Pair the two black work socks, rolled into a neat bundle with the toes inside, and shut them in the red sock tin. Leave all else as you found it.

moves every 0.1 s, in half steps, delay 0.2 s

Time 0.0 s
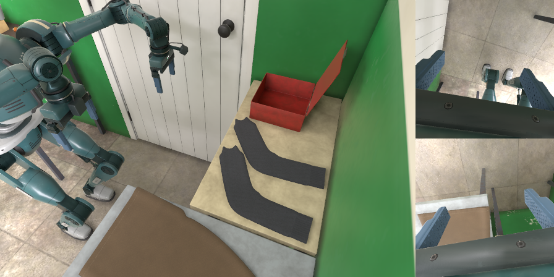C548 R405637378499600500532500595110e349595331 L452662465501600500468500405110e408617527

hold
R500496500 L500496500
R500486500e500486500 L500486500e500486500
R500472500e500472500 L500472500e500472500
R500460500e500460500 L500460500e500460500
R500452500e500456502 L500452500e500456500
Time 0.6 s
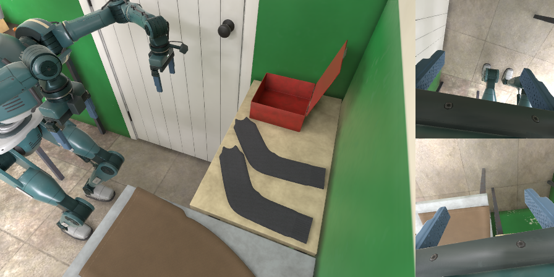C548 R405635378499600500532500595110e349594331 L452660465501600500468500405110e408616526

R500448500e500454502 L500448500e500454498
R500452500e500456500 L500452500e500456500
R500456500e500456500 L500454500e500456500
R500458500e500456500 L500456500e500456500
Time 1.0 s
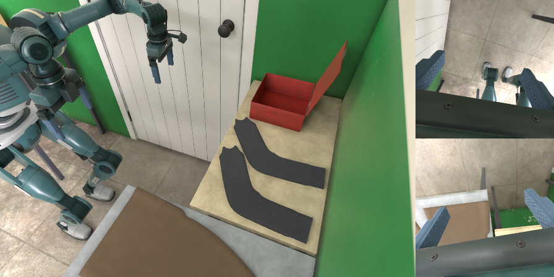C548 R405625378499600500532500595110e349585331 L452649465501600500468500405110e408607526

R500458500e500456500 L500458500e500456500
R500454500e500456500 L500456500e500456500
R500456500e500456500 L500458500e500456500
R500458500e500456500 L500458500e500458500
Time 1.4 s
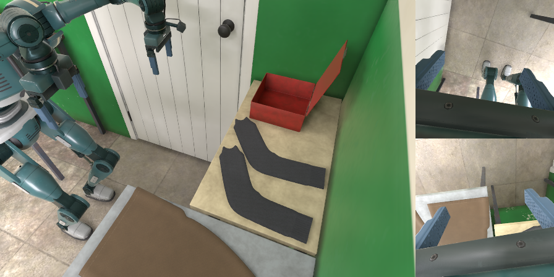C548 R405615378499600500532500595110e349575331 L452640465501600500468500405110e408598526

R500458500e500456500 L500456500e500456500
R500458500e500458500 L500458500e500458500
R500460500e500460500 L500460500e500458500
R500468500e500462498 L500468500e500462502
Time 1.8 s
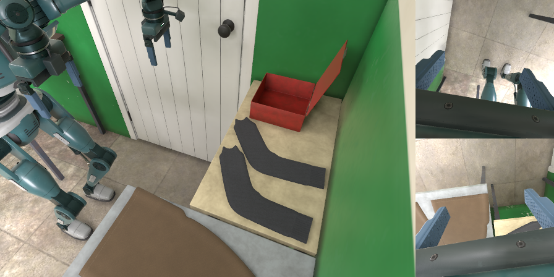C548 R405606378499600500532500595110e349566331 L452631465501600500468500405110e408588526

R500478500e502470498 L500478500e500470502
hold
R500500500
hold
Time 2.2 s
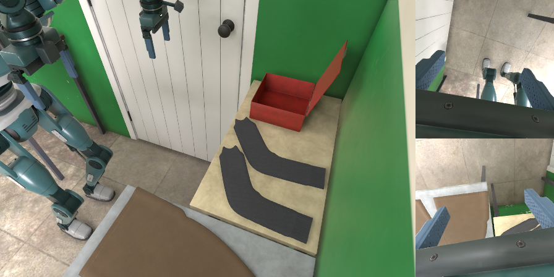C548 R405600378499600500532500595110e349558331 L452625465501600500468500405110e408580526

hold
R514508480498496484460 L483518463500498500460
R530518460497492470500 L467538427500496500460
R537524447498490464500 L459548409500494500460
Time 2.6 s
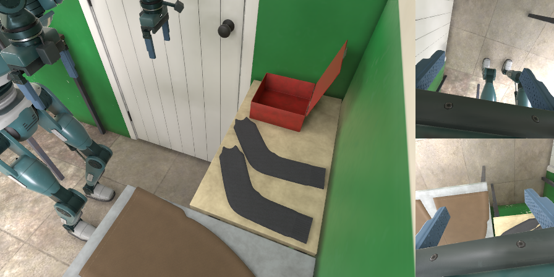C548 R406601378500600500532500595110e349558331 L452625465501600500469500405110e408580527

R537522447498490462500 L461546408500492500460
R538520451496490462500 L462546410500494500460e523508436
R536520451496490462500 L462546412500494500460e519508436
R536520451498490462500 L462546412500494500468e516514435
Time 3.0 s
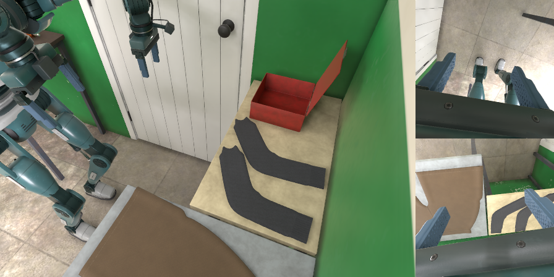C548 R413605367527596499524494597110e342563323 L443635446500600500473500404077e413583517

R536518451498492462500 L460548413500494500500e514516427
R536518451498492464500 L460548413500494500500
R534518451496490464500 L462546412498494500500
R534518451496490462500 L462546410498494500500
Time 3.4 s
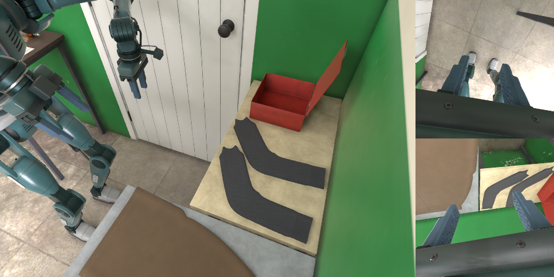C548 R421610357552585499516491598074e333570315 L435645427500600501477501403041e417586502

R534518451498490462500 L462546410500494500500
R534516451498490462500e462534484 L462546410500494498500
R534516451498492462500 L462546412500494498500
R535516453498492462500 L460548413498494500500
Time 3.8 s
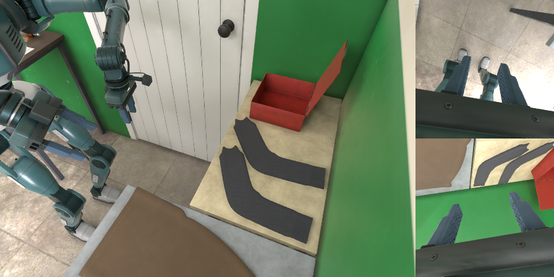C548 R429614347573568502506491599070e324579310 L427655408500600501482501402040e417591485

R532516452498490464500 L462548412498494500500e473528414
R532514452496490462500 L462546412500494500500e465524407
R530514452498490462500 L462544414500494498500e459526415
R530514452498490462500 L468538429500494498500e460526429
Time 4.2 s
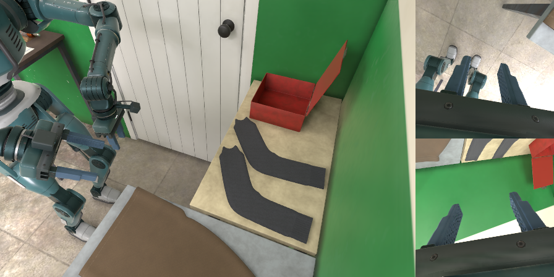C548 R436617336588546507496493600070e317586307 L418665390500600500486500401040e413598466

R529510455498490462500 L478524449498494500500
R523510466497492466500 L488514474
R517504476497492468500
R509500484499494476500
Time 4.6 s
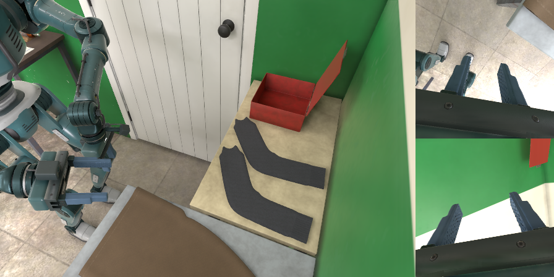C548 R442621327597521513488497599070e315597307 L412672376500600500491500400040e405603451

hold
R500498498
hold
hold
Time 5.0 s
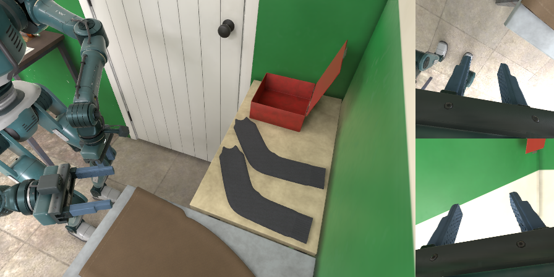C548 R444621324598508516484500599070e315609308 L412672376500600500491500400040e404603450

B504500501
B512501504
B523503509
B533505513
L504502499500500500500 B543506516
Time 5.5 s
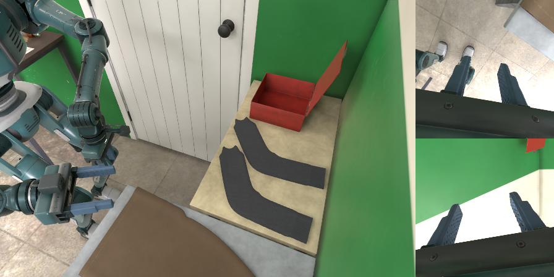C548 R445620324598508516484500599070e317609308 L414672376500600500491500400040e406603450

B552507519
B559508522
B563508523
B567509525
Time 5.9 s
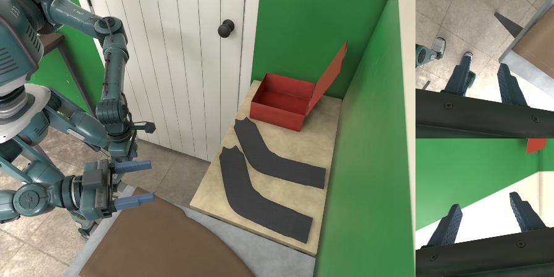C548 R468621328597508521479500598070e341609305 L434672378500600500495500400040e423603451

B568509525
B568510526
B566509525
B561508523
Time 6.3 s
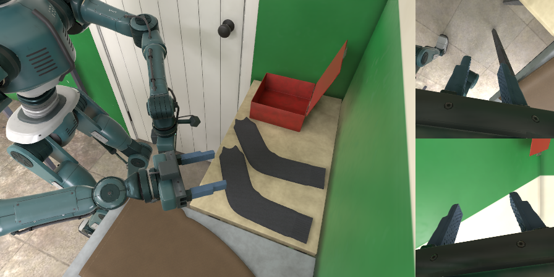C548 R504621334596508528472500596070e378609303 L466672382500600500503500400040e449603454

B556507521
B549507518
B540506515
B530504511
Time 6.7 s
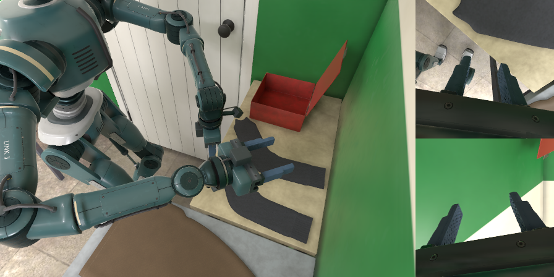C548 R537621343594508534465499594070e414609303 L497673388500600500510500400040e474603459

B520502508
B510501504
hold
hold
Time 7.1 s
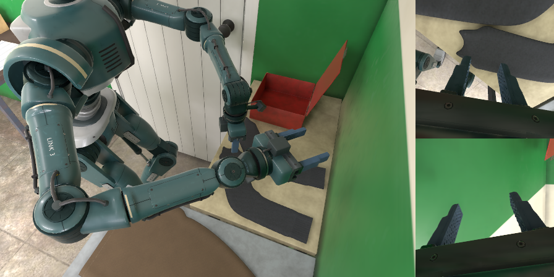C548 R554621349592508538462500593070e432609305 L512673392500600500513500401040e487603462

hold
hold
hold
hold
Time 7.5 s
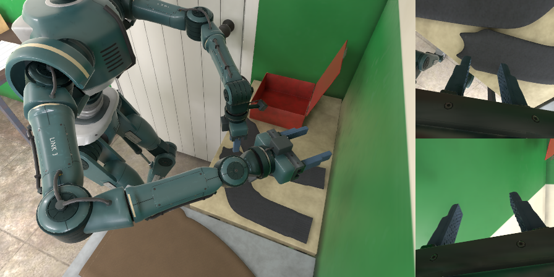C548 R555621349592508538462500592070e433609305 L512672393500600500513500401040e488603463

R500502500 L496520501
R502504500507502503500 L494540501
R502504500541504518500 L493550504
R500502500579506534500 L493548504500502500500
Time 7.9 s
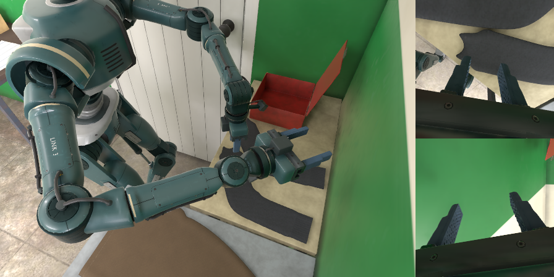C548 R555621349592508538462500592070e433609305 L512674393500600500513500401040e488604463

R500498500599508539500 L495548503
R500500500601508541500 L494546501
R500500500604508542500 L496538501
R500498500603508541500 L500526500500500500460
